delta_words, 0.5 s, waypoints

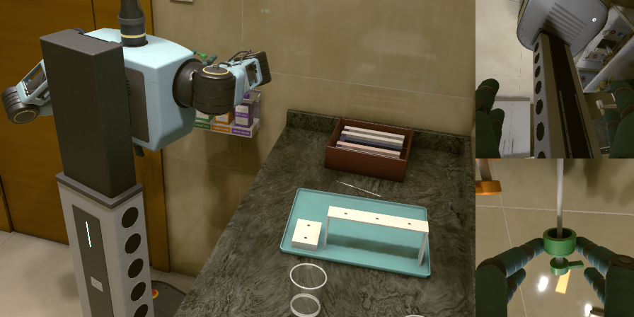R -105 606 1667, 56 -10 82, -83 0 56, 26, tips 19 -16 131, 19 27 134, -19 41 131, -19 -42 131. L -370 860 1489, 7 82 -56, 99 -13 -7, 112, tips 19 66 131, 19 -66 131, -19 -66 131, -19 66 131. Base. Camera 1644, 1 51 86, 100 -1 0

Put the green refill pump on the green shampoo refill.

R down 44 tipaway 0 close 14t500510496i500483496m500500500r500500500 L right 0 B500500500
